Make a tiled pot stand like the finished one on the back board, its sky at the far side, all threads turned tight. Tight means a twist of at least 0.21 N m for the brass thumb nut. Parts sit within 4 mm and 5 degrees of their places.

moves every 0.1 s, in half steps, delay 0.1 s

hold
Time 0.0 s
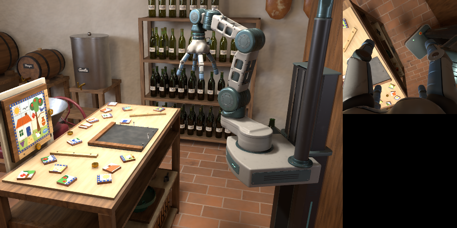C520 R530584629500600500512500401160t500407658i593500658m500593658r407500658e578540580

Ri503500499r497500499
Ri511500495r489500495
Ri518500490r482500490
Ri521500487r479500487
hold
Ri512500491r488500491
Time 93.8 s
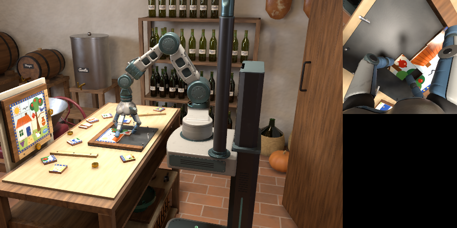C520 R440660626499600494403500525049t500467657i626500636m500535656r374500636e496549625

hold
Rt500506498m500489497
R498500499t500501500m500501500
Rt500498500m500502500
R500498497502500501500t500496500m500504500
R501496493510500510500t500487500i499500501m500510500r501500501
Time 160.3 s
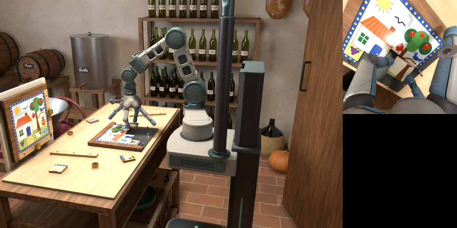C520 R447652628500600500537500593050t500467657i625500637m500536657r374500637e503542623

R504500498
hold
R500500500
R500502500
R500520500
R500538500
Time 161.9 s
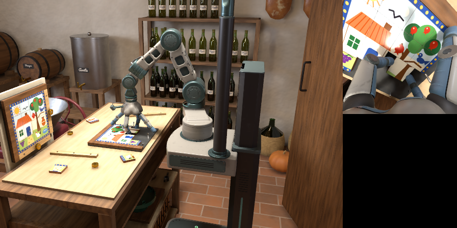C520 R447660628500600500542500591050t500467657i625500637m500536657r374500637e498544624

Rt500501500i501500500m500501500r501500500
R500498500t500498500m500502500r500500501
R500498500499498502500t500496500i499500501m500503500
R503494500491490505500t500487500m500509500
R506492502481482508500t500486500m500512500r501500501
R508490499475478509500t500491500m500508500
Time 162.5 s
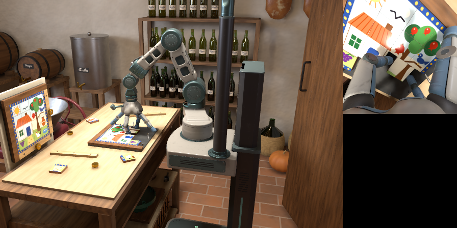C520 R447660628499600497539503592062t500461657i625500637m500541657r374500637e499544624

R506490492474478508500t500496500m500503500
R501494483484486505500
R496498476493494502500
R491500470
R491500470
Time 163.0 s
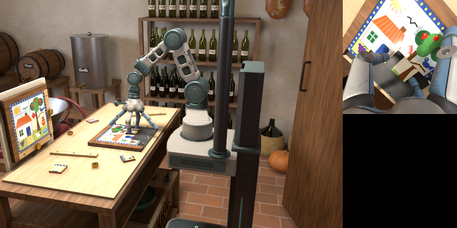C520 R448658625495598481524520595079t500452657i624500638m500549657r375500637e502544628

R493500477
R495500484
R496500489m500499500
hold
hold
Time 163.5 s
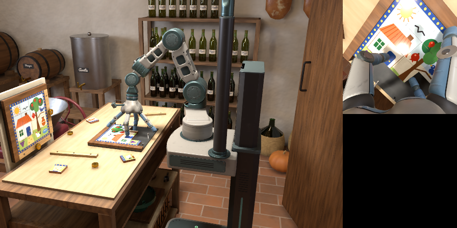C520 R446658619495598481524520595080t500452657i624500638m500550657r375500637e500544626

R500500497m500496500
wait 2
R501500508503500500500m500495500
R503494515507500498500m500494500
R503474512
R499458502501498498500m500501500
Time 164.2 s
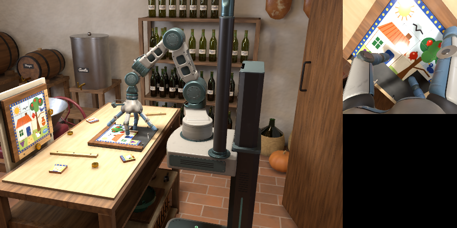C520 R446657621496599484525517595076t500452657i624500638m500547658r375500637e501544626

R483464479500488500500
R464482455503476500500e478506486
R444494429506462499500e450514476
R432500412506450499500
R421500400506444499500
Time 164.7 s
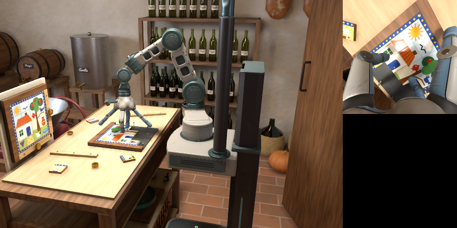C520 R438650610499599486504514599078t500452657i624500638m500548658r375500637e499544623

R416500396504442501500
R417500395506442502500
R417500395506442502500
R417500395505442504500
R418502393504442505500
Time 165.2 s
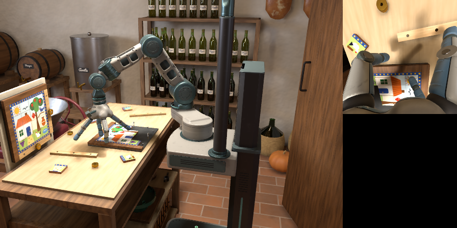C520 R416650583505600492452510587078t500452657i624500638m500548658r375500637e475549609

R420500395505444506500e425544427
R417500395505442506500
R419500396504442505500
R419502396502444507500
R425504404502448507500
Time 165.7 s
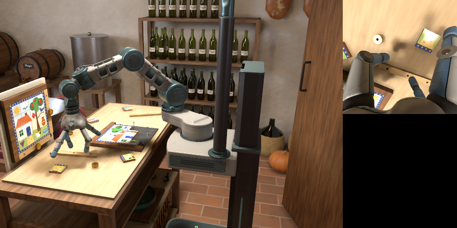C520 R394650555504600498414505550078t500451657i624500638m500548658r375500637e454560589

R436506417502454507500
R450506438501466506500
R466506459501476506500
R482504481499488504500
hold
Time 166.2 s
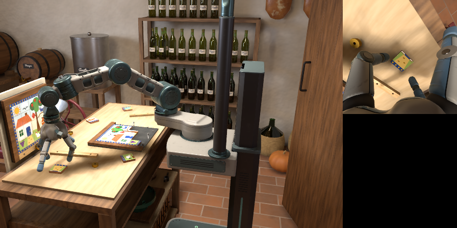C520 R381652537501600500402501518078t500451657i624500638m500548658r375500637e441570572

hold
hold
R502528501t500505500m500495500
R500554503
R499552502t500505500m500495500
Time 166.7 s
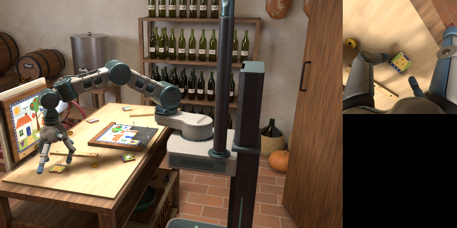C520 R380656537500600500402500518073t500454657i624500638m500546658r375500637e441571572

R500532500t500505500m500495500
R502518501t500505500m500495500
Rt500505500m500495500e499508502
R500504500t500505500m500495500
Rt500505500m500495500
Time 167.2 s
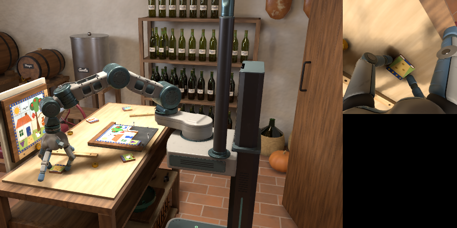C520 R380662537500600500402500518059t500462657i624500638m500540658r375500637e440575571

Rt500505500m500495500
Rt500505500m500495500
Rt500501500m500498500
Rt500506498i497500503m500490497r502500502
Rt500511496i494500506m500481493r506500505
Rt500515494i493500506m500475490r506500506
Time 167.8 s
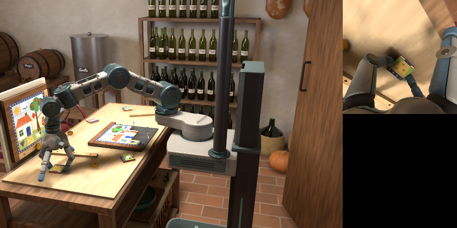C520 R380662537500600500402500518051t500466657i623500639m500536658r376500638e440575571

Ri493500506r507500506
Rt500515494i493500505r507500505
Rt500513496i503500497r497500497
Ri503500497m500479493r497500497
Ri505500496m500479492r495500496
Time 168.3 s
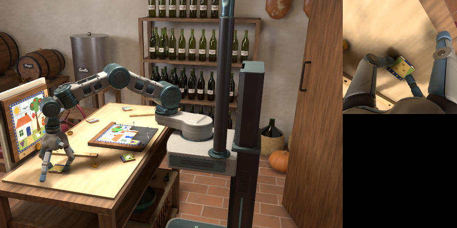C520 R380662537500600500402500518049t500467657i617500644m500535657r382500643e440575571

Ri506500495r494500495
Ri506500495r495500495
hold
Ri503500497r497500497
hold
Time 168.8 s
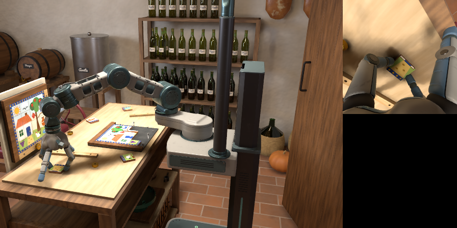C520 R380662537500600500402500518049t500467657i624500638m500535657r376500637e440575571

hold
hold
R500480503
R504456505500502500500
R520438520500512500500
R543442539500526500500
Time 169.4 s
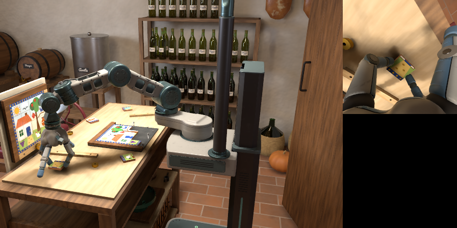C520 R381657538500600500402500520049t500467657i626500636m500535657r374500636e441573572

R566462562500538500500
R584486578501548498500e572450567
R594498588500554497500e579452574
R597500591498558499500e580454573
R600498590498558499500e587454570
